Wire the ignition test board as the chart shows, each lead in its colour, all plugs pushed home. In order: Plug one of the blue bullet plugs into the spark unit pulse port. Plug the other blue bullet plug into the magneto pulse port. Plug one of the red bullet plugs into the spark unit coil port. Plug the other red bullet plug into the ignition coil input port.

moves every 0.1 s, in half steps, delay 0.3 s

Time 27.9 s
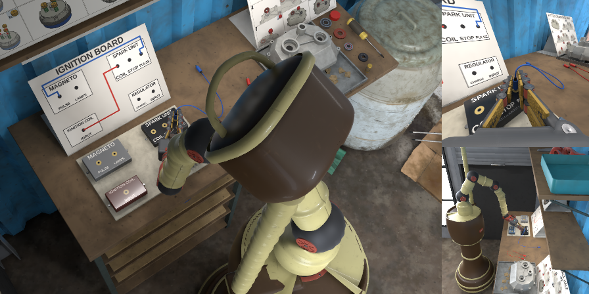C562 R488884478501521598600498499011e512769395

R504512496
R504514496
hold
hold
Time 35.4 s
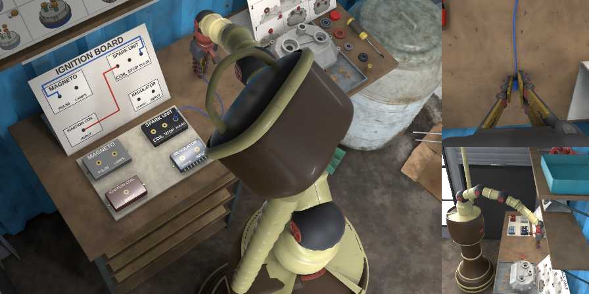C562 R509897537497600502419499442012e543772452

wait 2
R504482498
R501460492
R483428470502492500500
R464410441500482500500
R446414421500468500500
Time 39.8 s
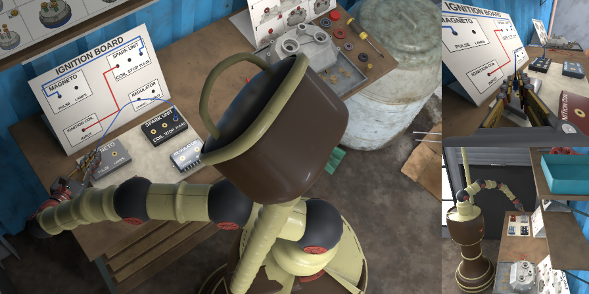C562 R425880433538523590592498462011e473788363

hold
R506502499
R510508501
R510512503
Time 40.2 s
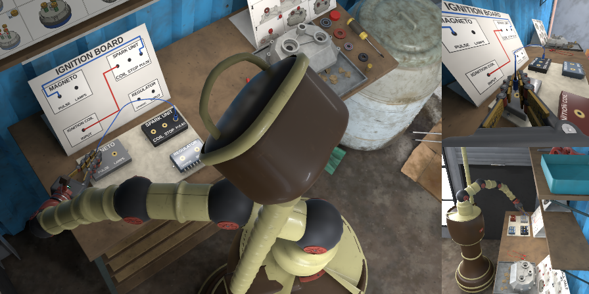C562 R425880433538523590592498462011e473788363

R508510501
R506510499
R504508498
R502506498
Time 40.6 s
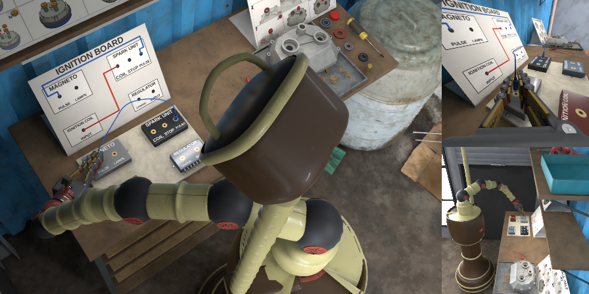C562 R427883434538523590592498462011e473790364

R502504498
R502504496
R499504492
R499506488
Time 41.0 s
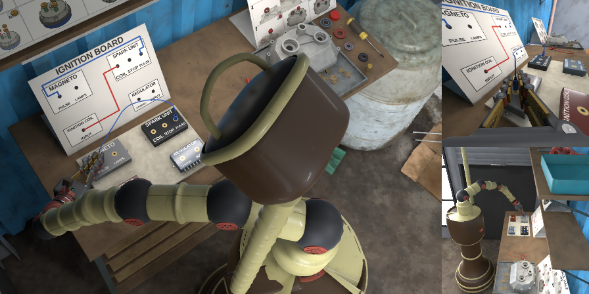C562 R427884434538522590592498462011e473792364

R497506488
R499506490
hold
hold
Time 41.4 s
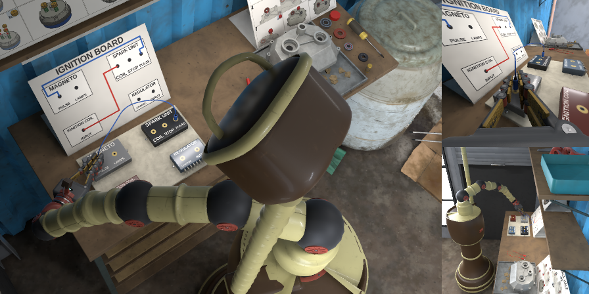C562 R426884433538521590592498461012e473794363

hold
R499504494
R499506494
R499508494
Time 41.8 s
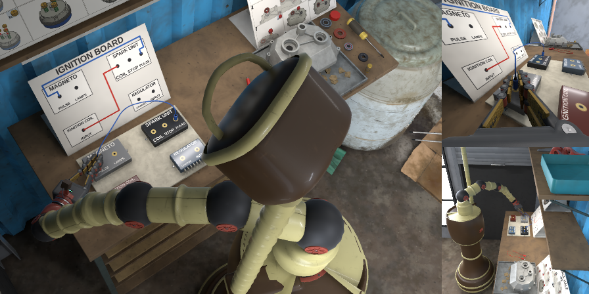C562 R426885433538521590592498461012e473794363

R502510496
R502512498
R502512498
hold
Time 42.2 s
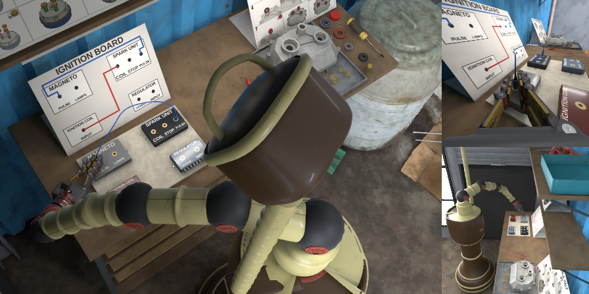C562 R426885432538521590592498461012e473795363

hold
hold
R504510502
R504510504
hold
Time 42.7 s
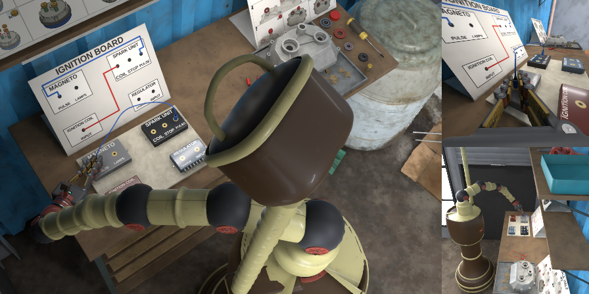C562 R426885432538521590592498461012e473796363

R504512504
hold
hold
hold
hold
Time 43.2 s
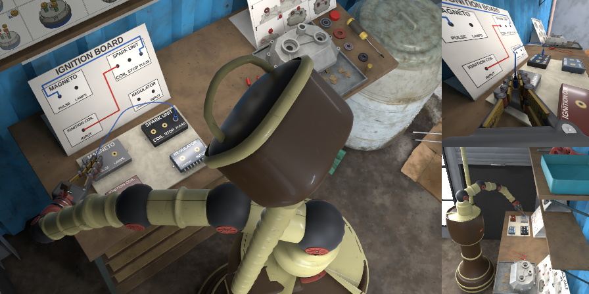C562 R426886432538522590592498461012e473796363

hold
hold
R504500500
R504494498
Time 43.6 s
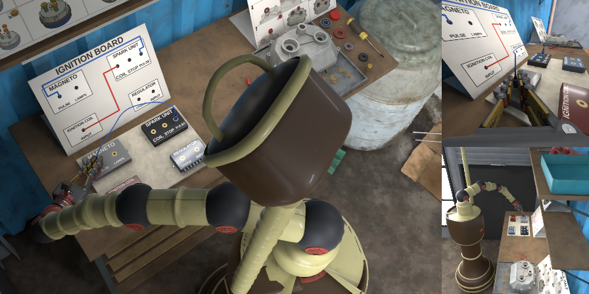C562 R426887432538522590592498461012e473796363

hold
hold
R502494498500500502516
hold
hold
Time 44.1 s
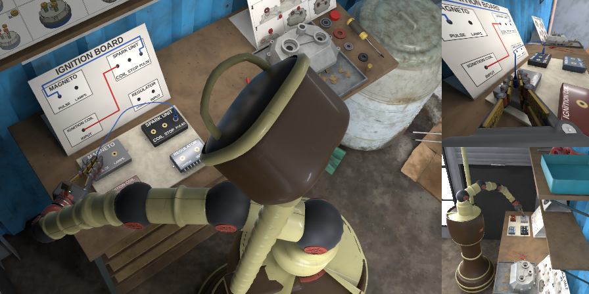C562 R426886432538523590592498462012e473794363

hold
hold
hold
hold
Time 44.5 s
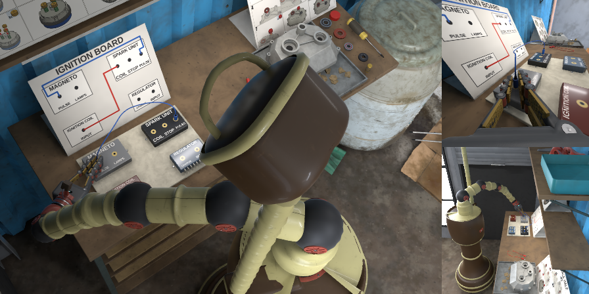C562 R425886432538523590592499462020e473794363

hold
R498496484
R491488469498500500500
R488456459492500503500
R488418465485502508500
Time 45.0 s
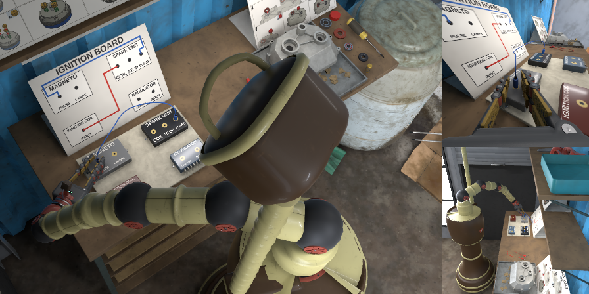C562 R425886431538523590592499462028e473794362

R496394482473508513500
R509394505462516518500
R525404526458526522500
R538418538458532522500
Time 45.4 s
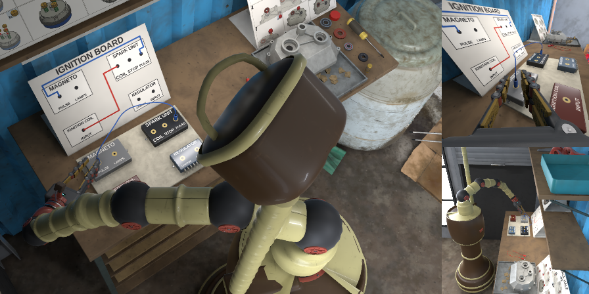C562 R423873424538534586592499460028e474776360

R551434549460538524500
R560444556462542526500
R571456561467546530500
R577464566471548531500
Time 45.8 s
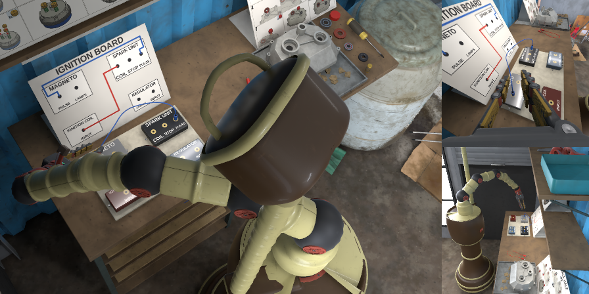C562 R429856432545563563582499443028e482749371

R584474570475548531500
R586484572477550533500
R588490571481550532500
R590492571485550532500
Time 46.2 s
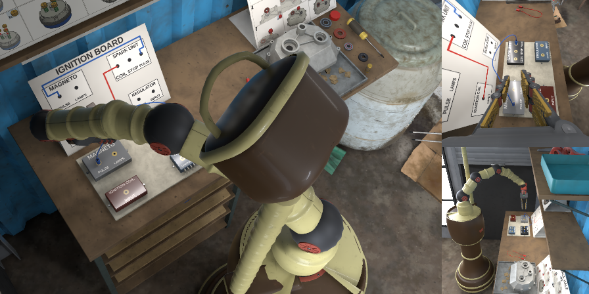C562 R444850446544584532559500419028e496734388

R592494571489550531500
R594496571493550529500
R594498571497550528500
R596504571499550526500
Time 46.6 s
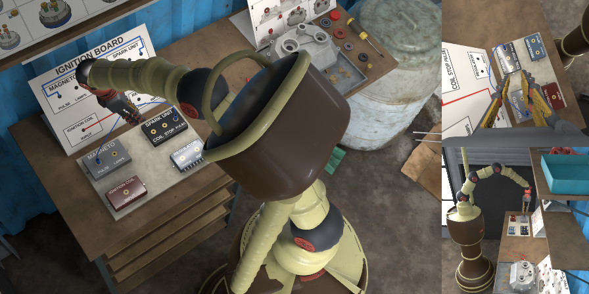C562 R463849461530595508525500403028e513724403

R596510571500550524500
R596514571502550522500
R596518569506550517500
R596522569508548515500
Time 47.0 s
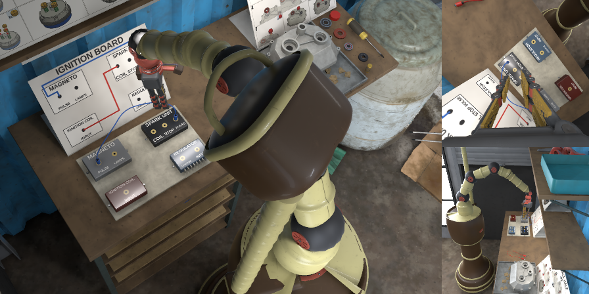C562 R482851477512599498488499401028e530719413

R596526569507548511500
R596530569505548508500
R594532569505548506500
R594536569504548502500
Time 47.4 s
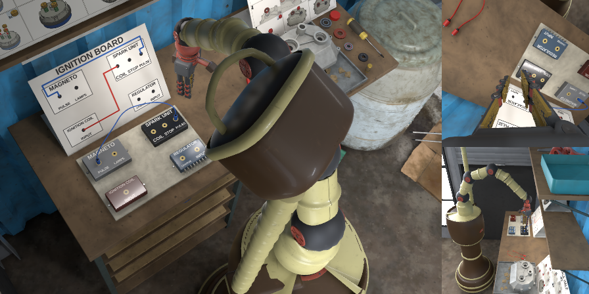C562 R502856492499600500453499411028e543719421

R594538569502548500500
R591540567502546500500
R589542567502544500500
R589544567502544498500
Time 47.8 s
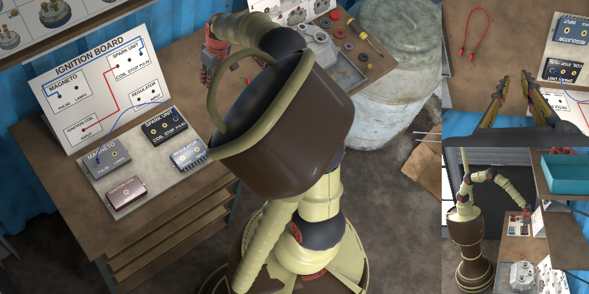C562 R522864507497600502425499433028e552726430

R589546565502542498500
R587548561502538500500
R576542552502530500500
R561534542502522498500
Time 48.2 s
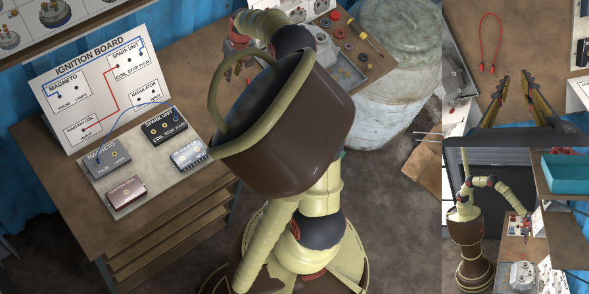C562 R540874522498600502408499461028e560737441

R541522528502514498500
R524512516
R509502505502502500500
R502496500
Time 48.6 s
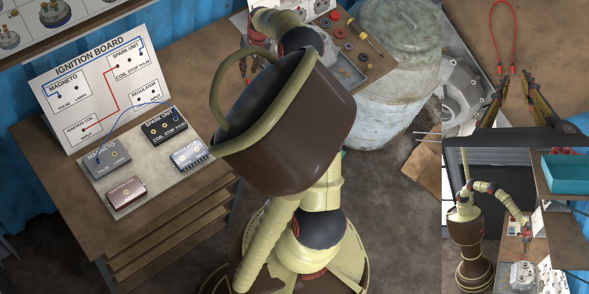C562 R554883531499600502403499478028e567746448

R500496498
hold
hold
hold
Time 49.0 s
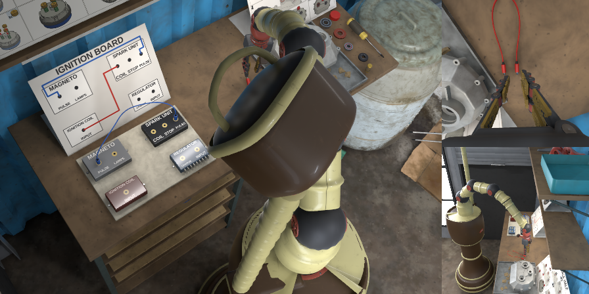C562 R555883533499600503402499479028e568747448

R500498496
R498498496
hold
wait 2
R501508486
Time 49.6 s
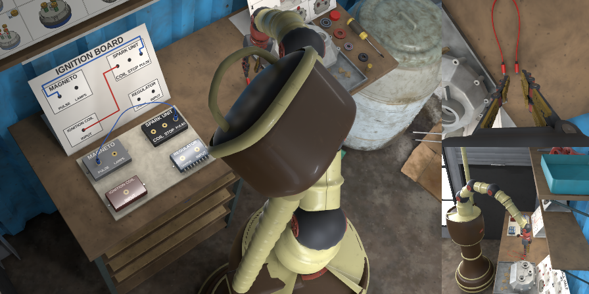C562 R554884532499600503402500479028e567747448

R503520472
R502534464
R502542466
R502544478
R503540490
